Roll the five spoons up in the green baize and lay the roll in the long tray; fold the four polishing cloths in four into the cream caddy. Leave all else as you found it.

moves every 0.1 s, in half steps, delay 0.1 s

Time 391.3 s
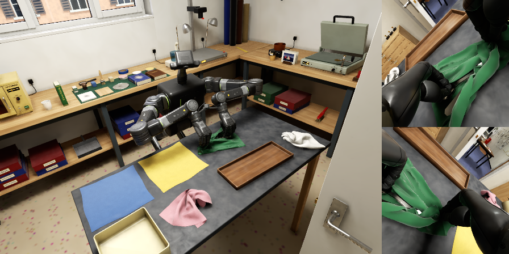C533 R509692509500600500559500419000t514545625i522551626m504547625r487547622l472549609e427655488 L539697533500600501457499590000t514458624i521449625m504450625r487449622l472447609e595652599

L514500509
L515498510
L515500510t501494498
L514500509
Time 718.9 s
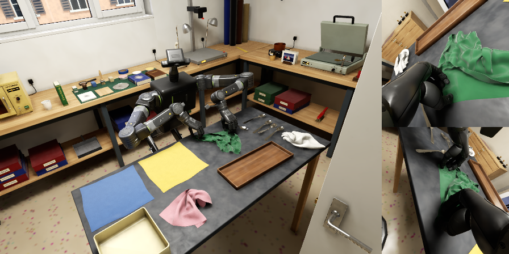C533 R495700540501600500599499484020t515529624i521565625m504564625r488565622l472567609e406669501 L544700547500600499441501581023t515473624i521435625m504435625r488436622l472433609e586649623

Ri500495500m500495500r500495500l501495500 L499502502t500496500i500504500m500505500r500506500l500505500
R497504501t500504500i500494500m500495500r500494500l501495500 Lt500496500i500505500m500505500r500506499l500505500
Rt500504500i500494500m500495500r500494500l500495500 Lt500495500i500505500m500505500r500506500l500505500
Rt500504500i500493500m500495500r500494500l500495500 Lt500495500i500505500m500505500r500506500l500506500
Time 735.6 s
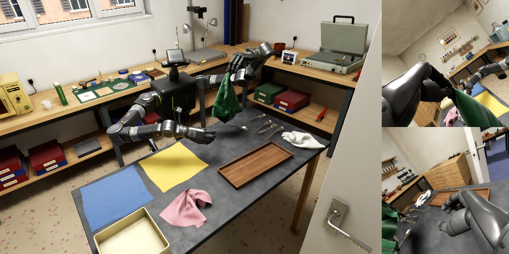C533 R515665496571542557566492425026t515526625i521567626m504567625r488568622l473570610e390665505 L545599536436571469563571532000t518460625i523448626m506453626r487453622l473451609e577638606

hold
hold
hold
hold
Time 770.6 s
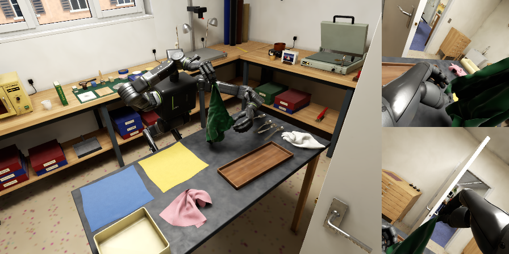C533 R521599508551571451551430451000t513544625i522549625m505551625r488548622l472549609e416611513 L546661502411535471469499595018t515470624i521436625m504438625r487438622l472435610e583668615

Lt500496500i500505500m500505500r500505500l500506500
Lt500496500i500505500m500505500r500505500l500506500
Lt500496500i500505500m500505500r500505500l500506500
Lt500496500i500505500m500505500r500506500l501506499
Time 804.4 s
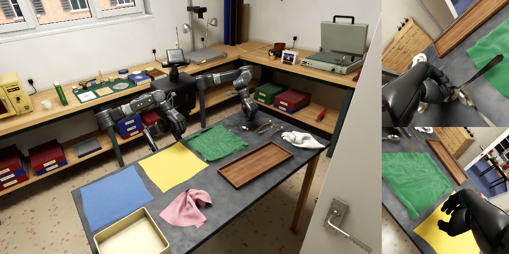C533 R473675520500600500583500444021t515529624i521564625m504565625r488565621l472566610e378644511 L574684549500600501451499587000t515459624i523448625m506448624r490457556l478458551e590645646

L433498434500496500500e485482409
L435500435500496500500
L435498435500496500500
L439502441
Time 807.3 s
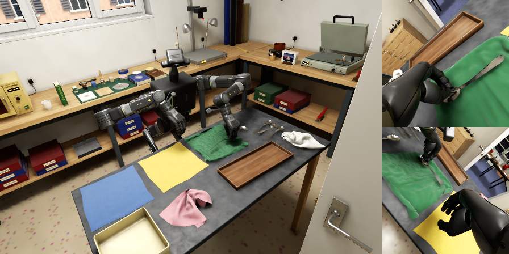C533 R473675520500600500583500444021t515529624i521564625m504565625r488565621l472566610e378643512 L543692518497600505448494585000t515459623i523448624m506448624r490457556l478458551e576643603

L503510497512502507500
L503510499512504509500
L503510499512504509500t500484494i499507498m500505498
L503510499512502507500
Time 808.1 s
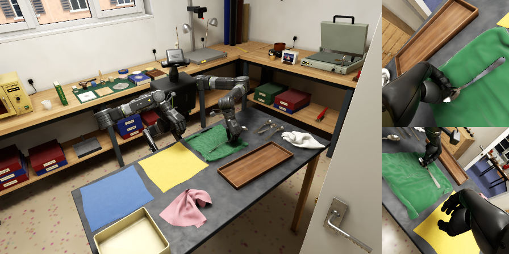C533 R473675520500600500583500444021t515529624i521564625m504565625r488565621l472566610e378643512 L543697517488597521452476584000t514459624i523448625m506447625r490457556l478458551e574646599

hold
hold
hold
hold
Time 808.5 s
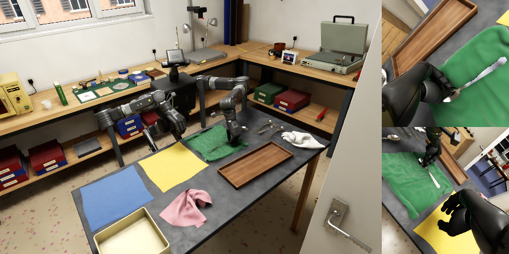C533 R473675520500600500583500444021t515529624i521564625m504565625r488565621l472566610e378643512 L544697517487596523453473584000t514459624i523448625m506447625r490457556l478458551e574646598

Lt501486494i499505497m500504498
Lt500494498i500502499m500502499
Lt500501500i500499500m500499500
hold
Lt500502500i499498500m500498500
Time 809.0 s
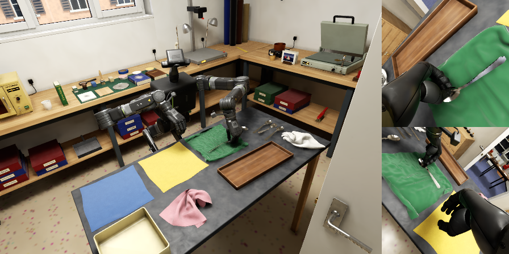C533 R473675520500600500583500444021t515529624i521564625m504565625r488565621l472566610e378643512 L544697517487596523453473584000t514461624i523447625m506446625r490457556l478458551e574646598

Lt500502500i500498500m500498500
Lt500504500i500495500m500495500r500500501
Lt500508500i500491500m500491500r500501502l500500503
Lt501507500i500491500r500502506l500501504
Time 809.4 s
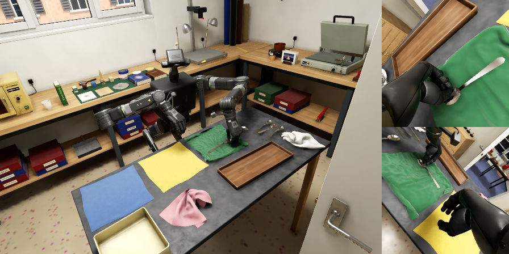C533 R473675520500600500583500444021t515529624i521564625m504565625r488565621l472566610e378643512 L544697517487596523453473584004t514463624i523445625m506444625r490457556l478458551e574646598

Li501494500r500501504l501503506
Lt501503500r500501506l500502503
Lr500501505l500501502
Ll500500502
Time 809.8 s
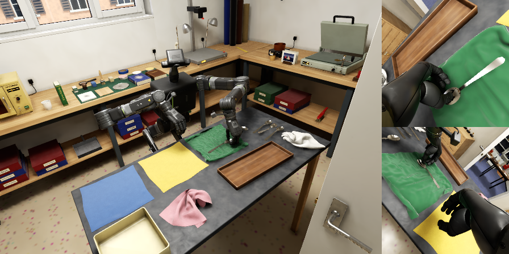C533 R473675520500600500583500444021t515529624i521564625m504565625r488565621l472566610e378643512 L544697517487596523453473584018t515470624i524436625m506436625r490459561l478460556e574646598

Lr500500502
Lr500500501
Lr500500501l501500501
hold
L501496503
L501492503498500499500l500501501
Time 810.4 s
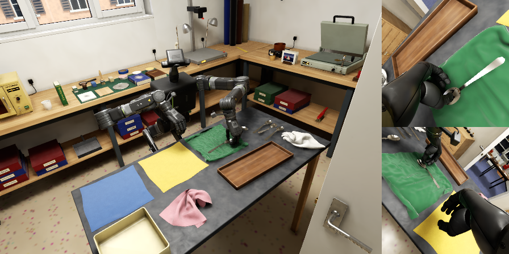C533 R473675520500600500583500444021t515529624i521564625m504565625r488565621l472566610e378643512 L544697517487596523453473584020t515471624i524436625m506436625r490460566l479460559e574646598

L501486503497500497500
L499480502495498496500
L501476503493498495500
L505472504491498496500
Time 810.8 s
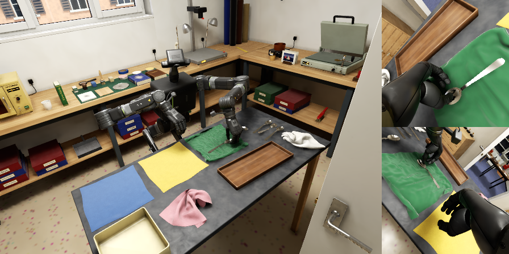C533 R473675520500600500583500444021t515529624i521564625m504565625r488565621l472566610e378643512 L544695517489597521452476584020t515471624i524436625m506436625r490460566l479461559e574645599

L516472508491498495500
L531472514491496495500
L549474523491496495500
L567476527491496496500e528494549
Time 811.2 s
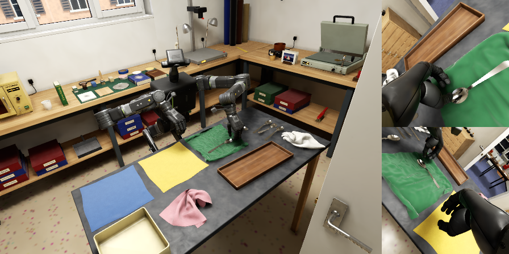C533 R472675520500600500583500444021t515529624i521564625m504565625r488565621l472566610e378643512 L548690518492599515450483585020t515471624i524436625m506436625r490460566l478461560e575643602

L578478531491496496500e530494556
L584478534491494495500e528494557
L585480536493494495500
L585480534493494495500
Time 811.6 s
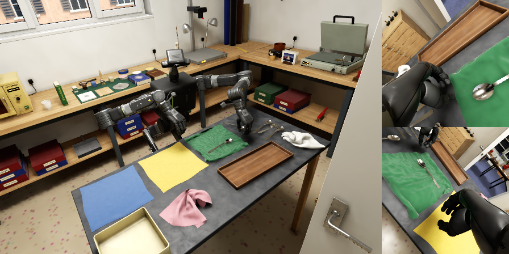C533 R473675520500600500583500444021t515529624i521564625m504565625r488565621l472566610e378643512 L565685524495600508446490584020t515471624i524436625m506436625r490460566l479461560e583642615

L585480534493494495500
L584480534491494495500
L578480531492494493500
L569482528494496493500
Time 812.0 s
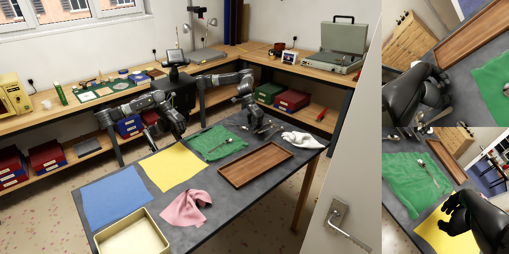C533 R473675520500600500583500444021t515529624i521564625m504565625r488565621l472566610e378643512 L582682530498600503442496582020t515471624i524436625m506436625r490460566l478461560e587643626

L550486521e507498528
L533490515496498499500e504496518
L516494508
L507496505
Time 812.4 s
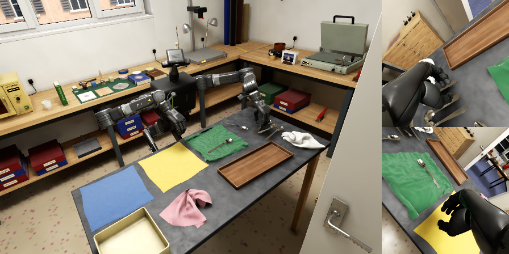C533 R473675520500600500583500444021t515529624i521564625m504565625r488565621l472566610e378643512 L590680533500600501441499581020t515471624i524436625m506436625r490460566l478461560e588643630

hold
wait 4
L497498501
hold
hold
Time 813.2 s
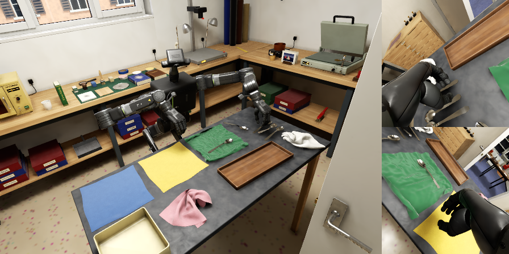C533 R473675520500600500583500444021t515529624i521564625m504565625r488565621l472566610e378643512 L590680533500600501441499581020t515471624i524436625m506436625r490460566l479461560e588643630

hold
L507500505t500501500i500499500m500499500
L519502507
L539506515500498500500
L555508519
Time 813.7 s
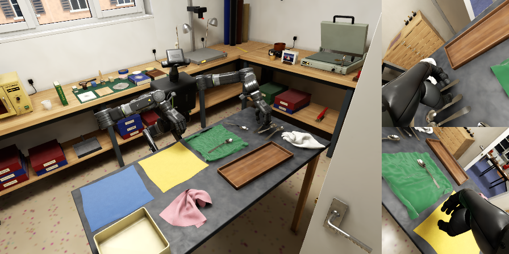C533 R473675520500600500583500444021t515529624i521564625m504565625r488565621l472566610e378643512 L594681534500600501441499581021t515472624i524435625m506435625r490460566l478461560e588644632

L572512525500496500500
L582514527
L588516529500496500500e504512523
L586516528e503510520
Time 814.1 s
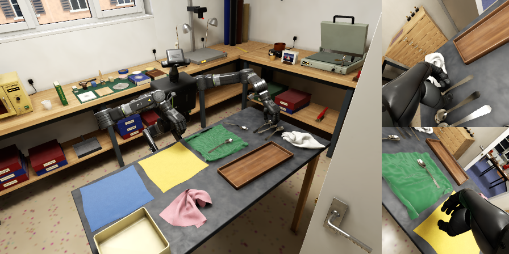C533 R473675520500600500583500444021t515529624i521564625m504565625r488565621l472566610e378643512 L607684538499600501439499580021t515472624i524435625m506435625r490460566l478461560e589646635

L579518528501496498500e503512516
L572520525e502512505
L557522519
L537522514498498499500
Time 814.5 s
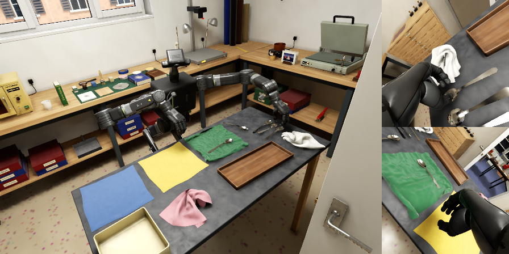C533 R473675520500600500583500444021t515529624i521564625m504565625r488565621l472566610e378643512 L622688542500600501438499578021t515472624i524435625m506435625r490460566l478461560e590648637

L518524509
L507522505
L500516500
L497512501
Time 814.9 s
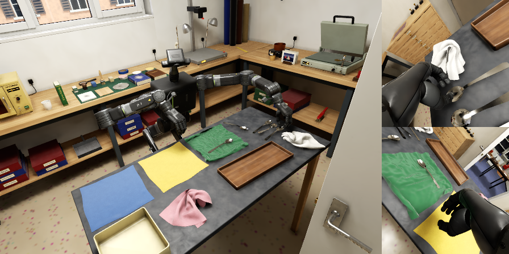C533 R473675520500600500583500444021t515529624i521564625m504565625r488565621l472566610e378643512 L626693544500600501437499578021t515472624i524435625m506435625r490460566l478461560e590651638

hold
hold
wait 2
L500498500
L498500499
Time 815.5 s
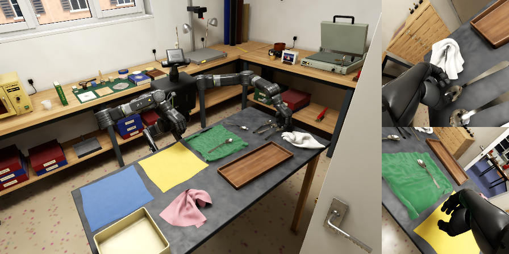C533 R473675520500600500583500444021t515529624i521564625m504565625r488565621l472566610e378643512 L626694544500600501437499578021t515472624i524435625m506435625r490460566l478461560e590651639

L497504501
L497506501
L497508501
L496508499
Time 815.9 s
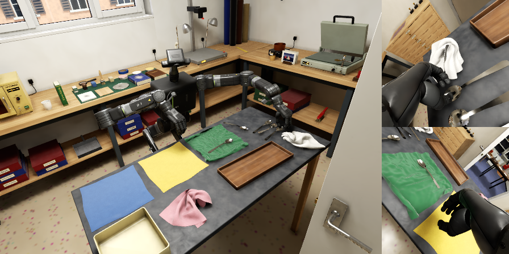C533 R473675520500600500583500444021t515529624i521564625m504565625r488565621l472566610e378643512 L626695544500600501437499578021t515472624i524435625m506435625r490460566l478461560e590652638

L496510499
L496510500
L497510501
L497508501
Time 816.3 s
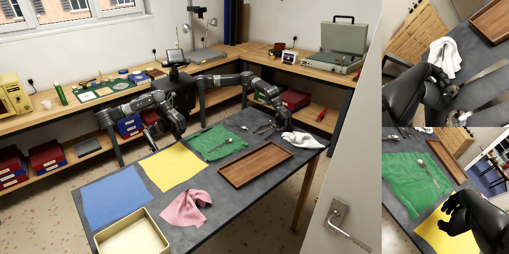C533 R473675520500600500583500444021t515529624i521564625m504565625r488565621l472566610e378643512 L626698543500600501437500578021t515472624i524435625m506435625r490460566l478461560e590653638

L497506501
hold
hold
hold
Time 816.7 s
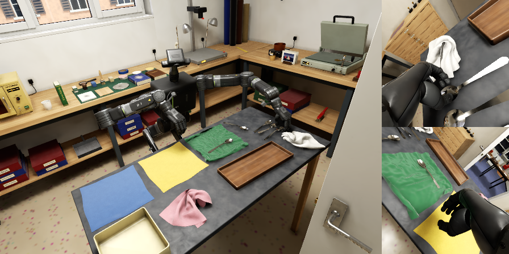C533 R473675520500600500583500444021t515529624i521564625m504565625r488565621l472566610e378643512 L625699543500600501437500578021t515472624i524435625m506435625r490460566l478461560e590654638

hold
Lt500496500i500503500m500504500
Li500504500
Lm500504500
Lt500497500i500504500m500504500
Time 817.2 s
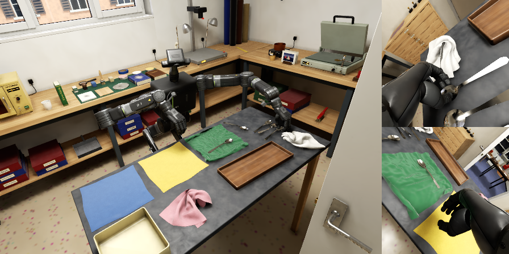C533 R473675520500600500583500444021t515529624i521564625m504565625r488565621l472566610e378643512 L625699543500600501437499578014t515468624i524438625m506439625r490460566l478461560e590654638

Lt500497500i500504500m500504500
Li500504500m500504500
Lt500497500i500504500m500504500
Lt500497500i500504500m500505500
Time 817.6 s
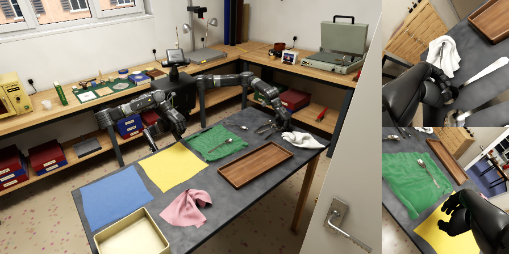C533 R473675520500600500583500444021t515529624i521564625m504565625r488565621l472566610e378643512 L625699543500600501437500578008t515465624i524442625m506443625r490460566l478461560e590654638

Lt500497500i500504500m500505500
Lt500497500i500505500m500505500
Lt500496500i500504500
Lt500499500i499501500m500501500
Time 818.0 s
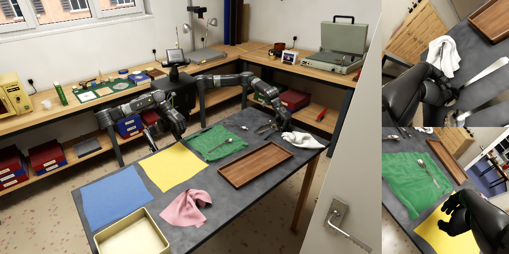C533 R473675520500600500583500444021t515529624i521564625m504565625r488565621l472566610e378643512 L625699543500600501437500578001t515463624i524447625m506447626r490460566l478461560e590654638

Lt501489496i498504498m500505497r500500498l500499499
Lt502481492i497508496m499509494r500500497l501500497
Lt503477490i497510495m499512493
Lt502484493i498508496m499510494r500500497l501499497
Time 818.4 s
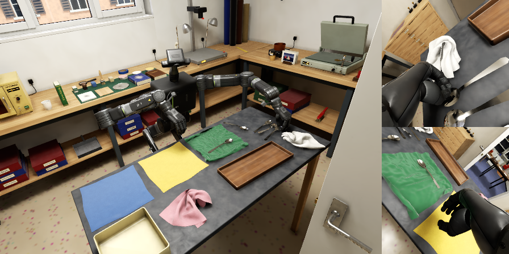C533 R473675520500600500583500444021t515529624i521564625m504565625r488565621l472566610e378643512 L625699543500600501437499578000t516455622i522450624m506450624r490460564l479461557e590653638

Lt502487494i499507497m499508496r500500497l501500497
Lt502486493i499509496
Lt502484493m498508496r500500497l500500498
Lt502484493i497510496m499509496r500500497l500500498
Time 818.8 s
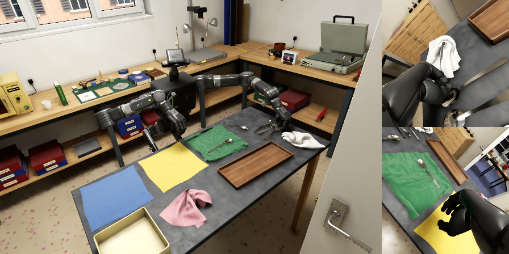C533 R473675520500600500583500444021t515529624i521564625m504565625r488565621l472566610e378643512 L625699543500600501437499578000t516454621i524449624m506451624r490460560l479461554e590654638

Lt502484493
Lm499509495r500499498l500499498
Lt502483492i497512495
Lm498509495r499499499
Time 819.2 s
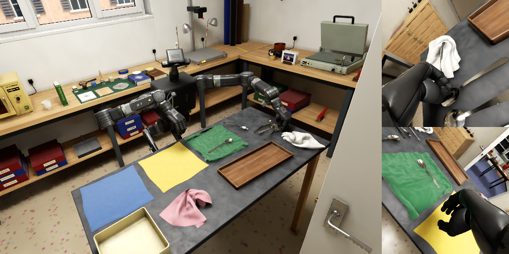C533 R473675520500600500583500444021t515529624i521564625m504565625r488565621l472566610e378643512 L625699543500600501437500578000t516454621i523448625m505452624r491460558l479460552e590654638

Lr499499499l500499499
Lt501491496i497508497m502503499r500499498l500499498
Lt500500499i498504499m502498501r500499497
Lt499506501i499501500m502496502r500499498
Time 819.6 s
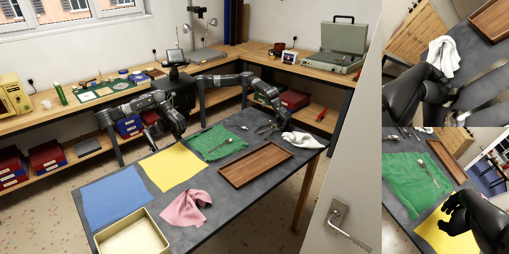C533 R473675520500600500583500444021t515529624i521564625m504565625r488565621l472566610e378643512 L625699543500600501437500578000t516452621i524448625m504455622r490459556l478459551e590654638

Lt499508502i500499500m501494502r500500501l500500501
L497494501t498512502i501493501m501488503r500501504l500501503
L497488501t498516502i502487501m501483503r500502507l501502506
L497484501t498516502m500484502r500501506l501502508
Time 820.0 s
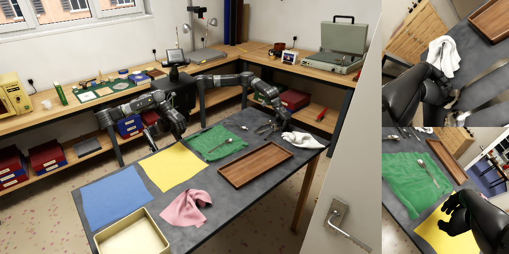C533 R473675520500600500583500444021t515529624i521564625m504565625r488565621l472566610e378643512 L625699543500600501437499578000t516459622i525444626m506448624r490459558l478459552e590653638

L497480501t499508501i499494499
L497480503t500503501m500497500r500500502
L499484504r500500502
L499490504r500500502l500500501
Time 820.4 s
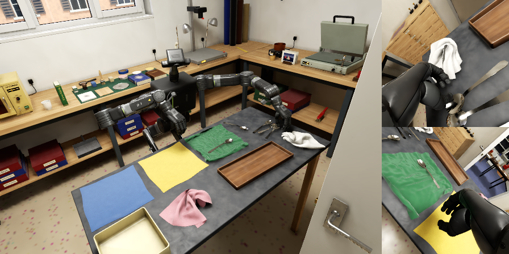C533 R473675520500600500583500444021t515529624i521564625m504565625r488565621l472566610e378643512 L625695543500600501437500578020t514471624i524436626m506436625r490460563l479461559e590652638

L499494502t500499500r500500502
Li500501500r500500502
hold
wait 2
L497498503500498500500
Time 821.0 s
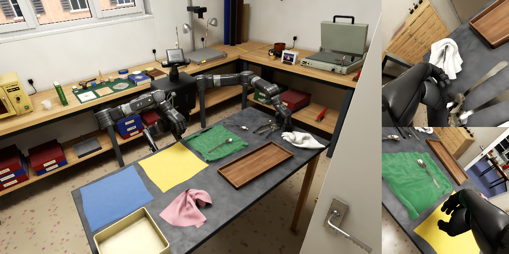C533 R473675520500600500583500444021t515529624i521564625m504565625r488565621l472566610e378643512 L625695543500600501437500578019t514470624i524437625m506436625r490460566l479461560e590652639

L496498505500494500500
L495498509500492500500
L492498510500490500500
L491500512500488500500
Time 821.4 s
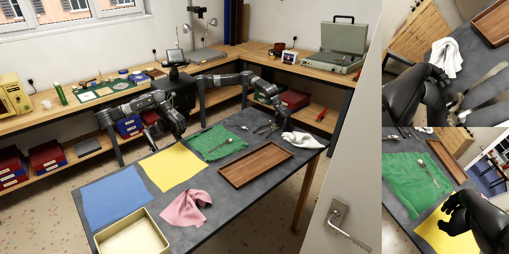C533 R473675520500600500583500444021t515529624i521564625m504565625r488565621l472566610e378643512 L625695544500600501434499575018t514470624i524437625m506436625r490460566l479461560e590652639

L491500512500488500500e500490504
L491502512500488500500
L492500510500490500500
L492504510500490500500
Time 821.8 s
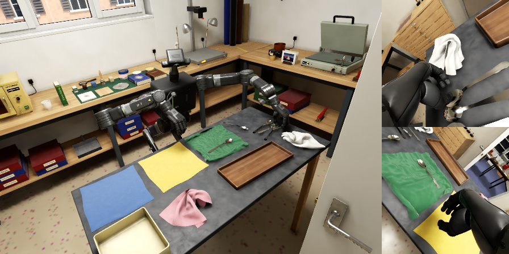C533 R473675520500600500583500444021t515529624i521564625m504565625r488565621l472566610e378643512 L623696547500600501428499569018t514470624i524437625m506436625r490460566l479461560e590651641

L495504509500490500500
L495508507
L496508505500496500500
L497510503
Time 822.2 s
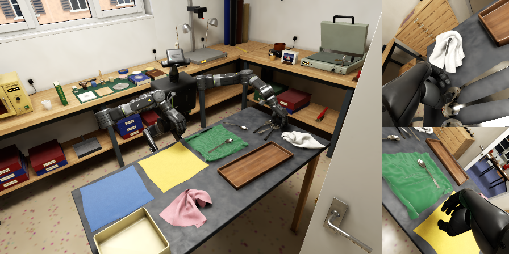C533 R473675520500600500583500444021t515529624i521564625m504565625r488565621l472566610e378643512 L622697548500600501425499566018t514470624i524437625m506436625r490460566l479461560e590651642

L499510502
L499508502
L499506502
hold
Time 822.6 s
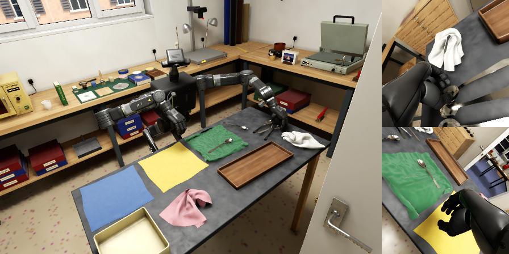C533 R473675520500600500583500444021t515529624i521564625m504565625r488565621l472566610e378643512 L622699548500600501424499565018t515470624i524437625m506436625r490460566l479461560e590652642

L497502501t501500501
L499498502
hold
hold
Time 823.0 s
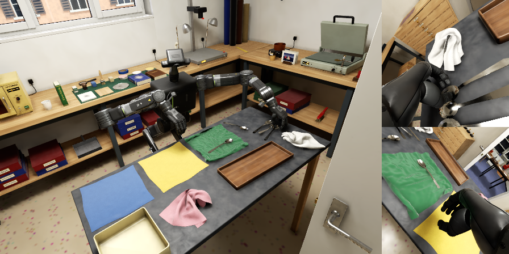C533 R473675520500600500583500444021t515529624i521564625m504565625r488565621l472566610e378643512 L622699548500600501424499565017t515468624i524437625m506436625r490460566l479461560e590652642

Lt500502500
hold
hold
hold
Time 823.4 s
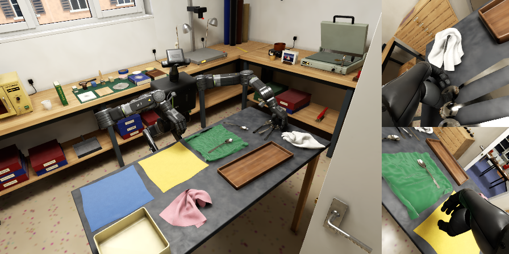C533 R473675520500600500583500444021t515529624i521564625m504565625r488565621l472566610e378643512 L622699548500600501424499565017t515469624i524437625m506436625r490460566l479461560e590652642

Lt500497500i500504500m500504500
Lt500496500i500505500m500505500
Lt500496500i500506500m500505500
Lt500496500i499506500m500505500
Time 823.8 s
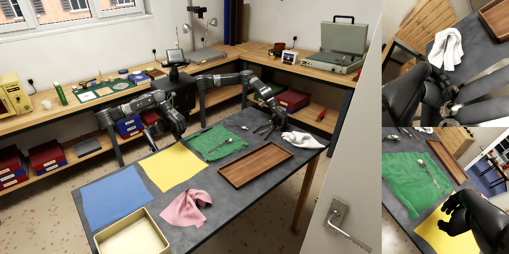C533 R473675520500600500583500444021t515529624i521564625m504565625r488565621l472566610e378643512 L622699548500600501424499565010t515466624i524441626m506441626r490460566l479461560e590652642

Lt500496500i499506500m500505500
Lt500496500i500506500m500506500
Lt500496500i500501499m500506499
Lt500496500
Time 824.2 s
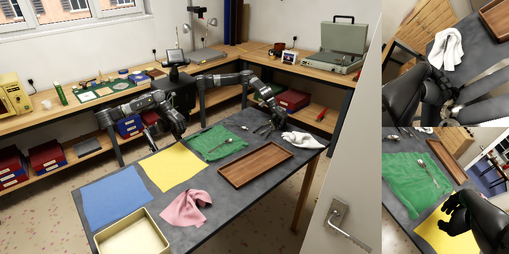C533 R473675520500600500583500444021t515529624i521564625m504565625r488565621l472566610e378643512 L622699548500600501424499565001t515463624i524446626m506446626r490460566l479461560e590652642

Lt500494498i499505498m500503498
Lt501493497m500503498r500500498l500500498
Li499506499m500504498
Lr500500497l500500497
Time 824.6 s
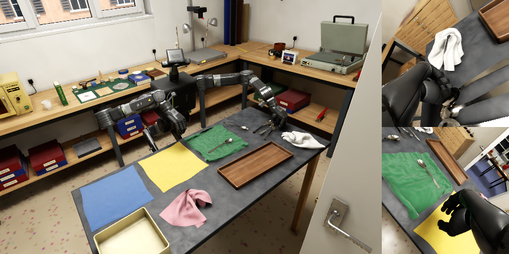C533 R473675520500600500583500444021t515529624i521564625m504565625r488565621l472566610e378643512 L622699548500600501424499565000t515458623i524449625m506448624r490460565l479461559e590652642

Lr500499498
Li499503499
hold
hold
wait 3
